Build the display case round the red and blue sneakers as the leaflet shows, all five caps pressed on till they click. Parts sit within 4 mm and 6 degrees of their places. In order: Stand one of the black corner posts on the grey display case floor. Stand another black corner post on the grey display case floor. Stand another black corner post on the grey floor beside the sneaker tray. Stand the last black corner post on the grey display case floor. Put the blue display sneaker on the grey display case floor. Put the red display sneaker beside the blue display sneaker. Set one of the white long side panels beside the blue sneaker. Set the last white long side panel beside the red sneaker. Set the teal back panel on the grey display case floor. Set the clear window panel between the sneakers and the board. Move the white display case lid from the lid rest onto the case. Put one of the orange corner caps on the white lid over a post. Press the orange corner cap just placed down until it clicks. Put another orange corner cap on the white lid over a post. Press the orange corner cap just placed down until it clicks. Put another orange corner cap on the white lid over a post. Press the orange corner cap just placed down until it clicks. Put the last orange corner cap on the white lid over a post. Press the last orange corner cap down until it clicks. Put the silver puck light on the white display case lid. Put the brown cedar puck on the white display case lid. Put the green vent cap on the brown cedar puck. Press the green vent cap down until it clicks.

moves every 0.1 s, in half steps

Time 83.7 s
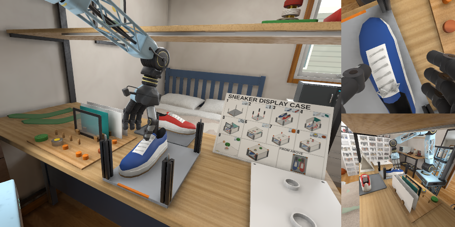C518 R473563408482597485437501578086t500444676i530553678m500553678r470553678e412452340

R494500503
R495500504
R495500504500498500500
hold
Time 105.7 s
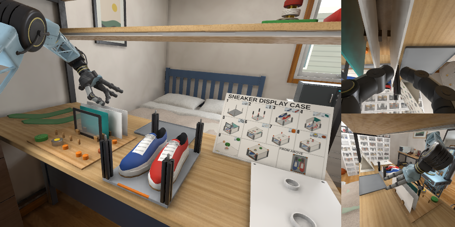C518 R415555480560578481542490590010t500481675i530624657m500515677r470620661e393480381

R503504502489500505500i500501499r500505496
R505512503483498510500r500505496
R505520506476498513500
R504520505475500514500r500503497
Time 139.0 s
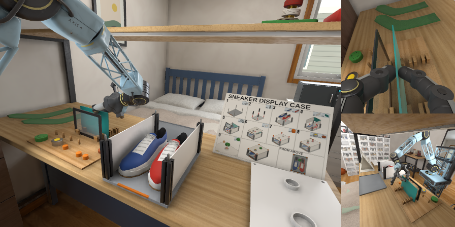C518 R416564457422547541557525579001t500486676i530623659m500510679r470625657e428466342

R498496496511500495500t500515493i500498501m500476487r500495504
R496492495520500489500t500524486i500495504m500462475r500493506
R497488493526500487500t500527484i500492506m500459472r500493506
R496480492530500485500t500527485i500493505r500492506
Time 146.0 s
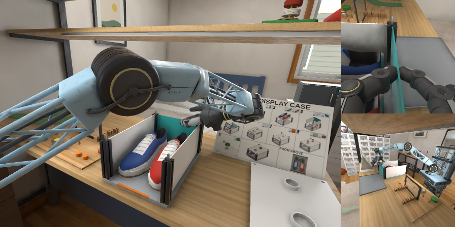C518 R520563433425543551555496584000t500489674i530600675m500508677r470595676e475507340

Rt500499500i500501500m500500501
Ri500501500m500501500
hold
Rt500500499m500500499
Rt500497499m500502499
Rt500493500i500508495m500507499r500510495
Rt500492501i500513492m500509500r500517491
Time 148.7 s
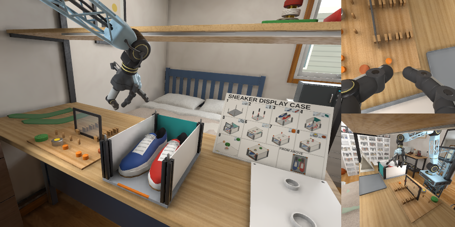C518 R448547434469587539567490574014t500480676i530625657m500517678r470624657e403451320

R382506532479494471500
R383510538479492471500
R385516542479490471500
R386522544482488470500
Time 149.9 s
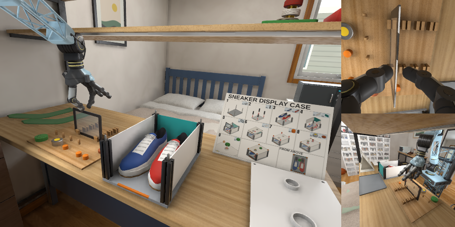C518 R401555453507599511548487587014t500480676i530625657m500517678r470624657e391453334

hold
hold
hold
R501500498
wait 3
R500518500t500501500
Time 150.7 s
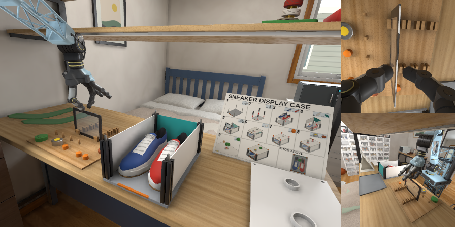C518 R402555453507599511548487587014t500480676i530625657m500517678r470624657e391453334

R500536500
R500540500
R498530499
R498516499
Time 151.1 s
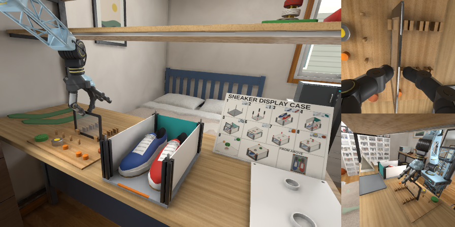C518 R401562452507599511548487587013t500481676i530625657m500517678r470624657e392453336

hold
hold
hold
Rt500504500m500496500
Rt500505500m500495500
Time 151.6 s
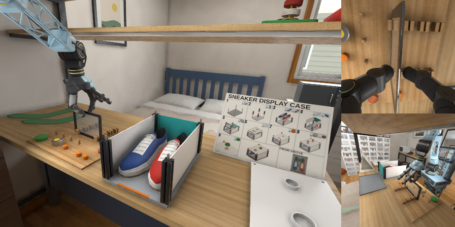C518 R401563453507599511548487587012t500481676i530625657m500517678r470624657e392454336

Rt500505500m500495500
Rt500505500m500495500
Rt500505500m500495500
Rt500505500m500495500
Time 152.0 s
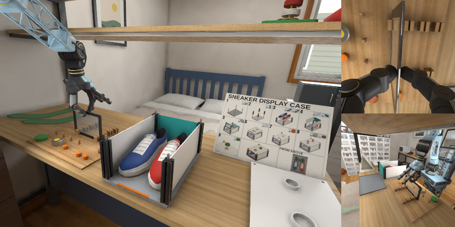C518 R401563453507599511548487587001t500487676i530625657m500511678r470624657e392454336

R501490498t500505498m500492497
R498474496t500515492i500497503m500476487r500494505
R501456491t500524486i500493506m500462475r500493506
R506440487t500527484i500491507m500459472r500492506
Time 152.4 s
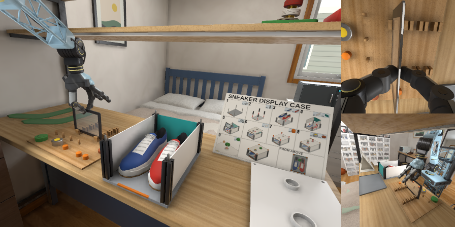C518 R401558452507599512548487587000t500489675i530622659m500509678r470620660e391453334

R522434472t500527484i500492506m500459472r500492506
R540434450498498499500i500492506m500459473r500492506
R554436433498496499500t500526485i500492505r500492505
R560440425i500492505r500492505
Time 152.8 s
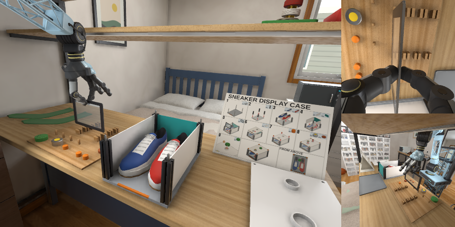C518 R407547445507599511548487587000t500490675i530613666m500509677r470612667e387450323

R563444424499498502500i500492505r500492505
R566444424i500492505r500492505
R567444425i500492505r500492505
R568444428i500493503r500492504
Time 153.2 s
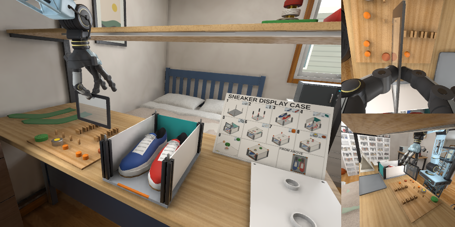C518 R419535429506599512546487588000t500490675i530603672m500509677r470603672e382447310

R568444428500502500500
R571444430
R569446429501504498500i500497501r500497501
R573452427
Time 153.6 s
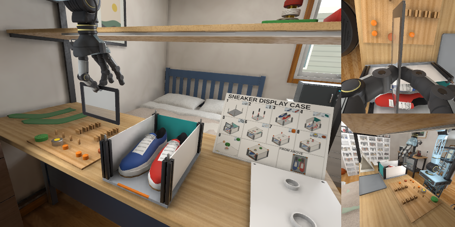C518 R435522412506599512548486587000t500490675i530597675m500509677r470596676e377446301

R574462422
R575470421
R576478419
R576486416
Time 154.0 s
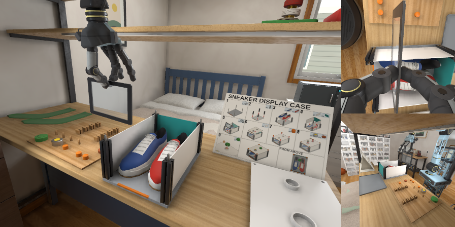C518 R450516396507599513548486586000t500490675i530595676m500509677r470594676e374446296

R574496415498498499500
R573502414497496500500
R571508413497496500500
R571514413498496499500
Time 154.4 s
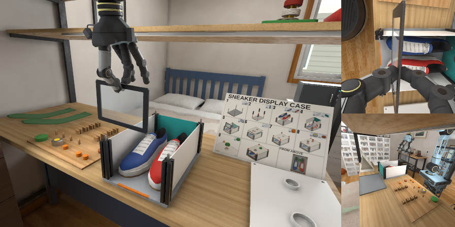C518 R463515380506599512547487587000t500490675i530595676m500509677r470594676e373447294

R562520422498494499500
R550526435
R535530456498496499500
R518530478
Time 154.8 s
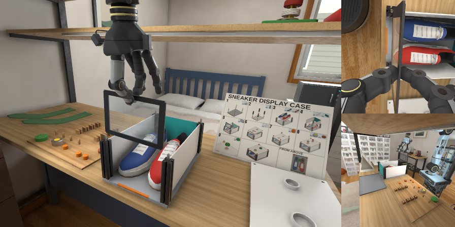C518 R475521364505599512543487589000t500490675i530595676m500509677r470594676e374447294

R505522493
R500512500
hold
hold
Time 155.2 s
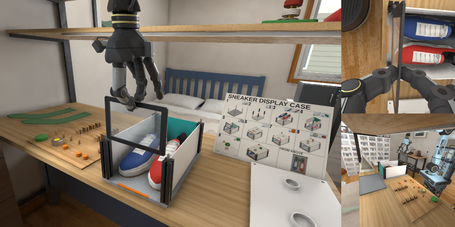C518 R476524363506599511543487589000t500490675i530595676m500509677r470594676e374447294

hold
hold
R503502500502500501500
R504506498502502504500
R504508498502502504500
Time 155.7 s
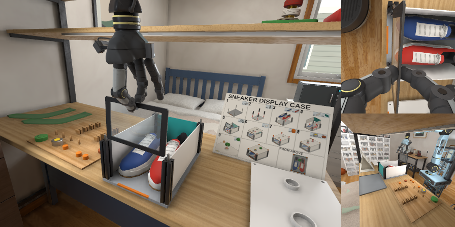C518 R476525363504599512544487589000t500490675i530595676m500509677r470594676e375446294

R501510498
R500510500
R500510500
R503506500
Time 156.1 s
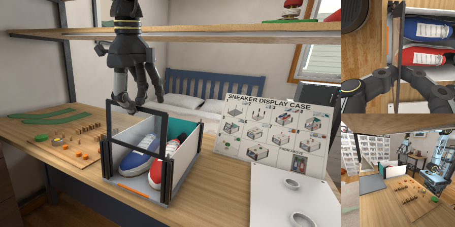C518 R476527363504599513544487589000t500490675i530595676m500509677r470594676e375446295

R504504498
R503506500500500497500
R496510502498500496500
R492508504498500496500
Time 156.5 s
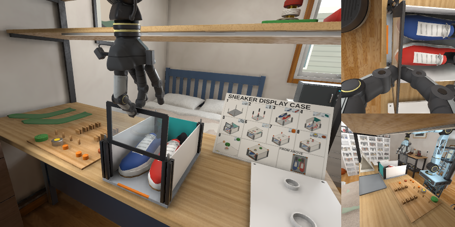C518 R476528363505599512544487589000t500490675i530595676m500509677r470594676e375446295

R493506503500500497500
hold
hold
hold
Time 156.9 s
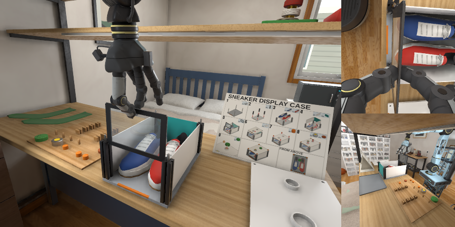C518 R476529364507599512544486589000t500490675i530595676m500509677r470594676e374447294

R500522500
R500550500
R500576500
R500584500
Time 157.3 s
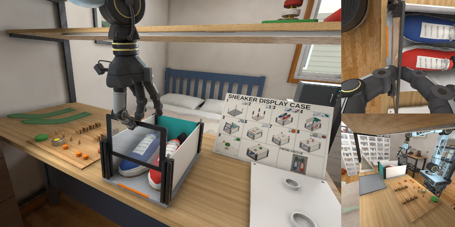C518 R476540364506599512543487589000t500490675i530595676m500509677r470594676e375446295

R498590499
R498588499
R500576500
R500558500
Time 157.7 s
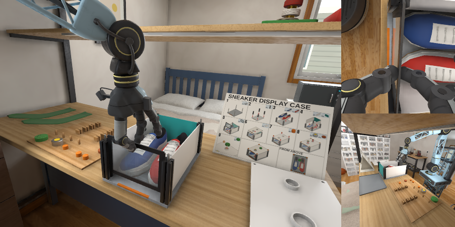C518 R476557364506599512543487589000t500490675i530595676m500509677r470594676e379446298

R500540500
R500524497
R500512500
R500504500
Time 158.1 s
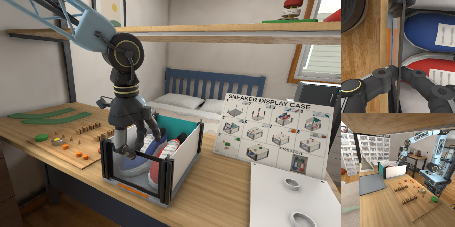C518 R476562364507599512543486589000t500490675i530595676m500509677r470594676e381447299

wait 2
Rt500514494m500477489
Rt500499500m500499500
Rm500501500
hold
Rt500500499m500500499
Rt500499500
Rt500495500i500502499m500504500r500502499
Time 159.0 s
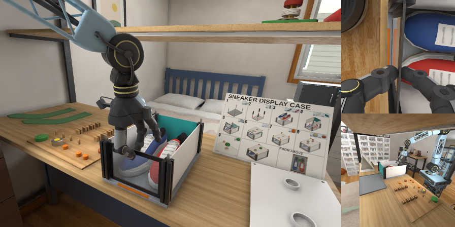C518 R475562364507599512543486589001t500488675i530595676m500512678r470594676e381447299

Rt500489501i500514493m500509500r500515492
Rt500484500i500520489m500513500r500517491
Rt500487500i500517490m500511500r500517490
Rt500493500i500516489r500515490
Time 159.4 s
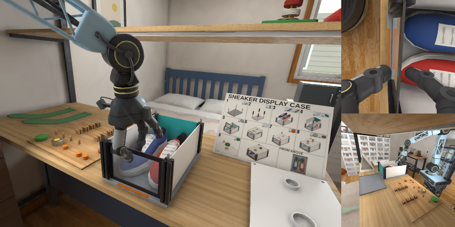C518 R475562364507599512543486589024t500475675i530612667m500523678r470610668e381447300

Ri500511491r500513490
R500492500i500508493r500510492
R500476500i500503497r500506495
R502468501i500505496
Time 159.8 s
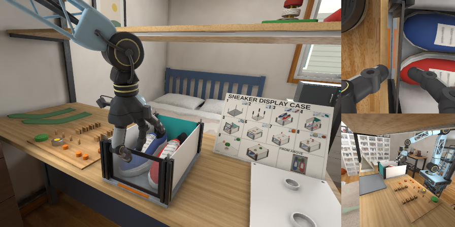C518 R475560364506599512543486589030t500473675i530619662m500526678r470623658e380446299

R502468501i500505496
R500480500i500505496
hold
hold
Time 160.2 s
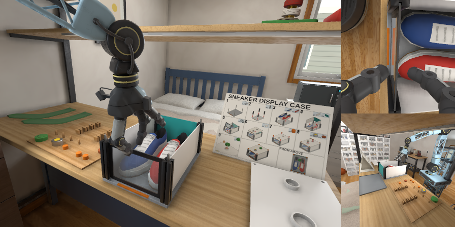C518 R476555364507599512543486589030t500473675i530624658m500526678r470625657e379446298

hold
R522490489t500495500m500504500
R547480479498502499500t500492500m500508500
R575476470498504499500t500489500m500511500
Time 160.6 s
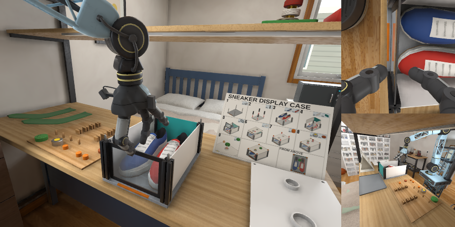C518 R480554362507599512544487589036t500469675i530625657m500529678r470625657e381446299

R590478466497504500500t500488500m500512500
R602484462t500488500m500512500
R607490465t500487500m500512500
R608500468497500498500t500487500m500512500
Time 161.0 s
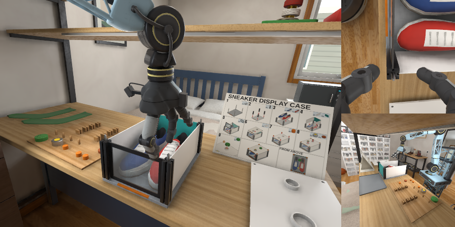C518 R497550355506599510545488588059t500458676i530625657m500541678r470625657e392448305

R608510471t500487500m500512500
R607518470497498498500t500487500m500512500
R606524471t500487500m500512500
R604532473498498499500t500487500m500512500
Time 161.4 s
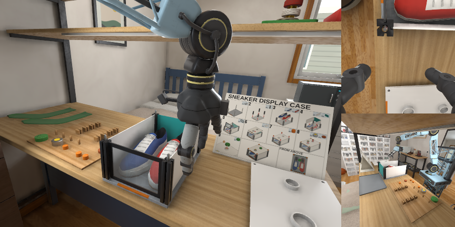C518 R521553348506599508544490589092t500442676i530625657m500557678r470625657e409452313

R604536473500498500500t500488500m500512500
R602540474501496498500t500488500m500511500e592536516
R600542472t500487500m500511500e591538510
R598544471500498497500t500486500m500511500e589544516
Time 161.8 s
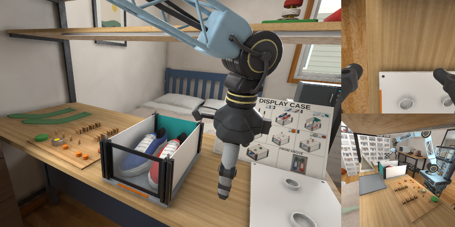C518 R542561342506599509543490590119t500428676i530625657m500571678r470625657e429459317

R598546471t500491500m500510500e587550522
R598548471t500493500e586556527
R599548467501500498500e586560527
R596548467e586566531
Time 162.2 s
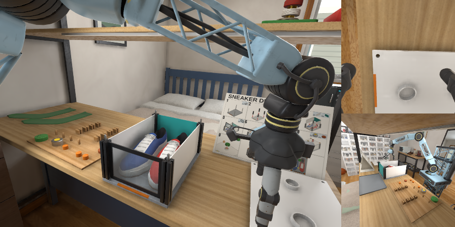C518 R562570336505600508542490590139t500418676i530625657m500581678r470625657e447471322

R596546465501500498500e584572527
R592544467501500498500e580576525
R585542467e575578526
R566534473501502498500e556564517
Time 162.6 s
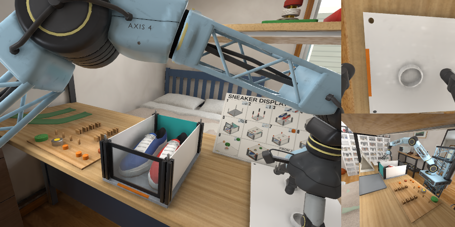C518 R580579328504600509542490590140t500417676i530625657m500581678r470625657e464486327

R544522482e539546510
R522508489e518522505
R508502499501500498500e505506503
hold
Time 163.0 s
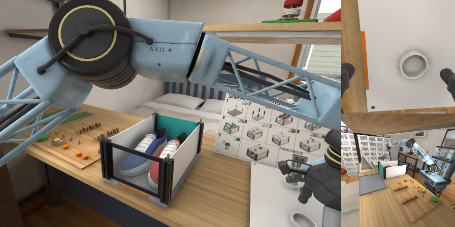C518 R587582326505599509542489590140t500417676i530625657m500581678r470625657e469493328

hold
R500500500
R500510500
R501528498
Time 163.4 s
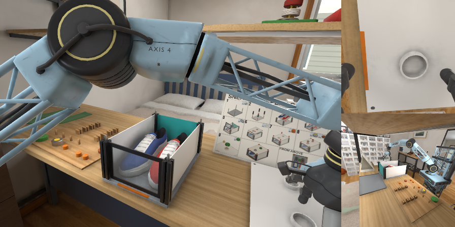C518 R587583326505599510542489590140t500417676i530625657m500581678r470625657e469493328

R500538500
R498534499
R498522499
hold
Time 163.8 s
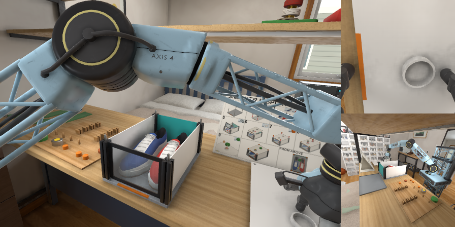C518 R587590325505599510542489590140t500417676i530625657m500581678r470625657e471494328

hold
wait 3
Rt500505500m500497500
Rt500508500m500493500
Rt500511500m500490500
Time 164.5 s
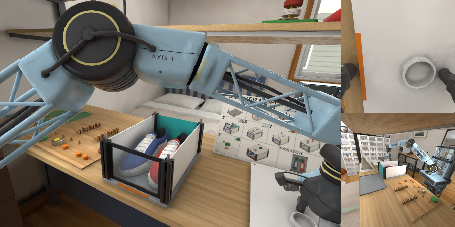C518 R587590325505599510542489590133t500421676i530625657m500578678r470625657e471494328

Rt500509500m500490500
Rt500507500m500496500
Rt500497500m500495500
Rt500500501i500499501m500490501r500499501
